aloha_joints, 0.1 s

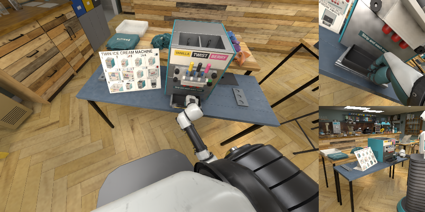R joints -8 15 115 -20 -61 46, 429 -366 779, 24 -14 -96, 80 -53 28, 0, tips 14 39 124, 23 50 126, 5 52 125, -10 43 56, -22 42 51. Torso joints 299. Base. Head -20 52. Camera 95 -29 1387, 52 -21 -82, -34 -94 2
[-0.143, 0.270, 2.007, -0.349, -1.064, 0.808, 0.00, 0.014, 0.039, 0.124, 0.023, 0.050, 0.126, 0.005, 0.052, 0.125, -0.010, 0.043, 0.056, -0.022, 0.042, 0.051, 0.299, 0.000, 0.000, 0.000, -0.349, 0.902]

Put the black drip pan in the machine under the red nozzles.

[-0.114, 0.268, 1.954, -0.369, -1.042, 0.844, 0.00, 0.021, 0.067, 0.111, 0.019, 0.033, 0.118, 0.005, 0.039, 0.117, -0.011, 0.043, 0.056, -0.021, 0.041, 0.052, 0.299, 0.000, 0.000, 0.000, -0.350, 0.902]
